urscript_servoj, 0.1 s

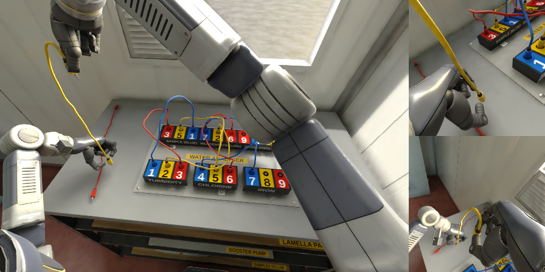R joints -32 106 -54 42 66 -85 40, 428 304 1209, -21 28 -94, 79 61 0, 2, tips 17 34 107, 19 57 109, 6 45 63, -10 43 56, -22 42 51. L joints 73 39 -43 87 65 -93 -26, 453 378 854, -9 -31 -95, -96 29 0, 16, tips 17 -24 106, 18 -66 108, 6 -44 74, -10 -40 67, -21 -39 60. Torso joints 526. Base. Camera 113 10 1386, 68 6 -73, 9 -100 0
servoj([-0.5505, 1.8532, -0.9360, 0.7306, 1.1499, -1.4779, 0.6998]) # right
rq_move(251) # right
set_thumb([0.017, 0.034, 0.107]) # right
set_index([0.019, 0.057, 0.109]) # right
set_middle([0.006, 0.045, 0.063]) # right
set_ring([-0.010, 0.043, 0.056]) # right
set_little([-0.022, 0.042, 0.051]) # right
servoj([1.2710, 0.6887, -0.7473, 1.5120, 1.1282, -1.6306, -0.4452]) # left
rq_move(213) # left
set_thumb([0.017, -0.024, 0.106]) # left
set_index([0.018, -0.066, 0.108]) # left
set_middle([0.006, -0.044, 0.074]) # left
set_ring([-0.010, -0.040, 0.067]) # left
set_little([-0.021, -0.039, 0.060]) # left
set_torso([0.526])
set_base([0.000, 0.000, 0.0000])

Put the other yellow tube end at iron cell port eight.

rq_move(255) # right
set_thumb([0.020, 0.058, 0.089]) # right
set_index([0.025, 0.031, 0.085]) # right
set_ring([-0.010, 0.044, 0.056]) # right
set_little([-0.021, 0.041, 0.051]) # right
servoj([1.2769, 0.6655, -0.7536, 1.5422, 1.1134, -1.6314, -0.4270]) # left
rq_move(226) # left
set_thumb([0.017, -0.027, 0.106]) # left
set_index([0.018, -0.061, 0.108]) # left
set_middle([0.006, -0.044, 0.075]) # left
set_little([-0.022, -0.039, 0.059]) # left
set_base([0.000, 0.000, -0.0002])
